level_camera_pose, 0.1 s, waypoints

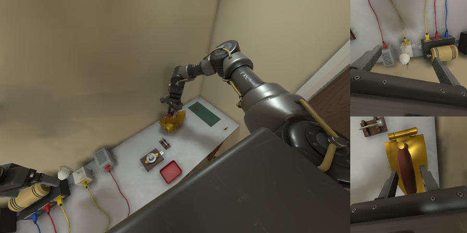R -23 627 525, -17 98 -13, -65 -1 76, 48. L -468 462 64, 0 100 0, -96 0 -27, 110. Base. Camera 761, 0 78 63, 100 0 0
R494657381483598487435499576048 L383615266500600500404500473110 B500500500

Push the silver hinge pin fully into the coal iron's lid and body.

R494648381484598487435499576048 L383615266500600500404500472110
